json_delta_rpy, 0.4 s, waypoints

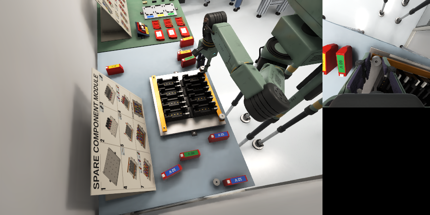R 493 -111 927, -1 1 -100, -33 94 1, 30. Base. Camera 805 451 1596, -8 -48 -87, -98 19 -2

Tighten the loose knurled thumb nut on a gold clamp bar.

{"arm": {"position": {"x": -0.2, "y": -0.1, "z": 0.8}, "rotation": {"roll": -0.1, "pitch": -0.5, "yaw": 53.1}, "grip": 0.16}, "base": {"forward": -0.4, "left": 0.2, "turn_left": 0.0}}
